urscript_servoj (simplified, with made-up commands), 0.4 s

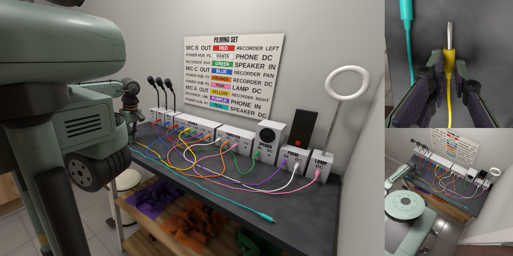R joints -107 103 80 120 -101 -94 -108, 511 314 870, -1 10 -100, 100 7 0, 13. Torso joints 585. Base. Camera 59 -414 1252, 73 58 -37, 63 -78 3
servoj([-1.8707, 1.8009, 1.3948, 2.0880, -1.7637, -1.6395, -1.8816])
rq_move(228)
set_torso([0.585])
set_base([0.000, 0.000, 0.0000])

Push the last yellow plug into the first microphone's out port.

servoj([-1.8734, 1.8197, 1.3789, 2.0838, -1.7860, -1.6427, -1.8796])
rq_move(255)
